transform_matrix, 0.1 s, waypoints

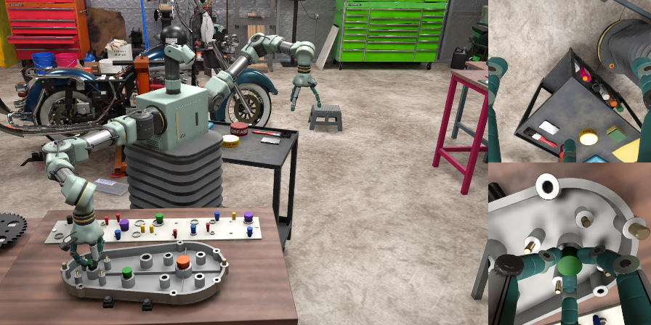R 303 -695 1063, 0 -1 -100, -95 31 0, 21, tips 0 -18 146, 16 9 146, -17 10 145. L 413 435 1300, 0 0 -100, 0 -100 0, 142, tips 0 82 147, 71 -41 147, -71 -41 147. Base. Camera 1284 -1330 1909, -50 75 -42, 83 56 1
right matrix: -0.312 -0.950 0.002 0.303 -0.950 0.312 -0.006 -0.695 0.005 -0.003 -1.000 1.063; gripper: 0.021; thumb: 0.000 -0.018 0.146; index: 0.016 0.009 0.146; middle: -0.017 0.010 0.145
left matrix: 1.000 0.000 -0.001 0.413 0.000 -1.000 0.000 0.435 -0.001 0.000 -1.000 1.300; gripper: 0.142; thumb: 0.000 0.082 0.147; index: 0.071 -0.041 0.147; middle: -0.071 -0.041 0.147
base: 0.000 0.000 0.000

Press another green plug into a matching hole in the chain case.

right matrix: -0.312 -0.950 0.000 0.302 -0.950 0.312 -0.005 -0.693 0.004 -0.001 -1.000 1.042; gripper: 0.006; thumb: 0.000 0.006 0.132; index: -0.015 -0.009 0.124; middle: 0.012 -0.008 0.124
left matrix: 1.000 0.000 -0.001 0.413 0.000 -1.000 -0.001 0.437 -0.001 0.001 -1.000 1.300
base: 0.001 0.000 0.000
